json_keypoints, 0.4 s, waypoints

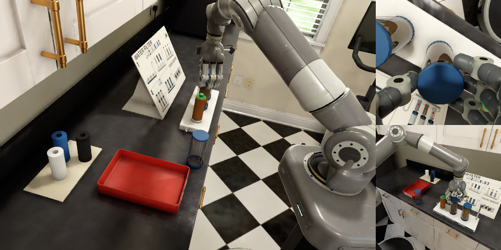R 319 -589 1083, 0 0 -100, -22 98 0, 52, tips 0 -36 175, 30 28 176, 0 39 178, -30 24 176. Camera 517 470 1640, -12 -79 -60, -99 4 14
{"arm": {"points": [319.2, -589.3, 1203.3, 327.0, -624.3, 1083.3, 311.2, -553.8, 1083.4], "thumb": [0.0, -36.0, 175.3], "index": [30.3, 27.6, 176.4], "middle": [0.0, 39.5, 178.2], "ring": [-30.3, 24.4, 175.8]}}

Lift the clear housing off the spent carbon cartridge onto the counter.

{"arm": {"points": [318.0, -587.3, 1203.1, 343.5, -601.0, 1083.2, 292.7, -574.6, 1083.0], "thumb": [0.0, -7.0, 166.3], "index": [30.3, 18.7, 174.5], "middle": [0.0, 15.6, 173.2], "ring": [-30.3, 19.5, 174.9]}}
